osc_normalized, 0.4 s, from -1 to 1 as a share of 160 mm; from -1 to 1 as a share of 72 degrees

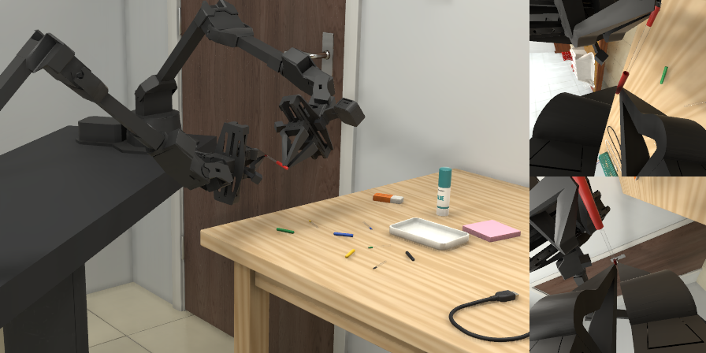R 431 81 131, 28 96 -3, -13 1 -99, 2. L 500 47 130, -15 -81 -57, 37 49 -79, 5. Camera 861 -1506 548, -24 93 -27, 97 26 1

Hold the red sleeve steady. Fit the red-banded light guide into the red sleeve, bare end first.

[0.041, -0.041, -0.001, -0.001, 0.001, 0.004, 1.00, 0.000, 0.000, 0.000, 0.000, 0.000, 0.000, 0.97]
